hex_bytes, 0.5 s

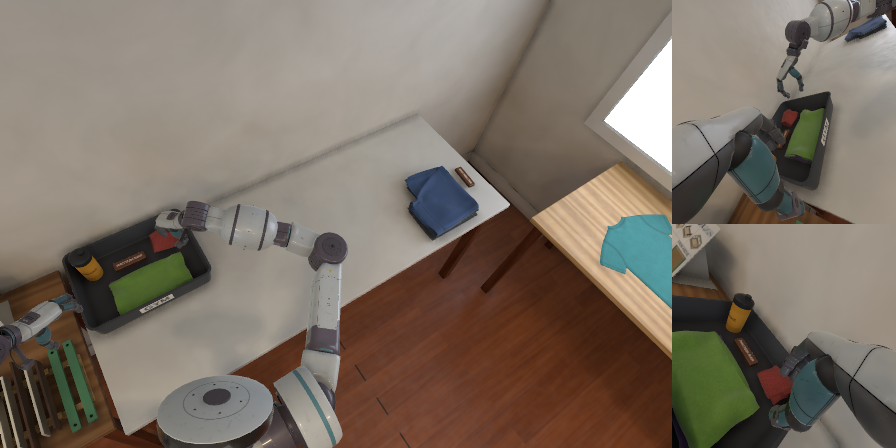R -479 1365 797, -8 100 5, -89 -9 45, 54, tips 22 21 153, 30 95 155, 5 95 154. L -703 1283 426, 3 99 13, -27 13 -95, 94, tips 21 -1 154, 30 -115 155, 6 -115 155. Base. Camera 1546, 7 84 54, 100 -8 0

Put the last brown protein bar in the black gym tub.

5123917807F484A4608C280080080080080080080080080080080080080080080034F800800800800800800800800800800800800
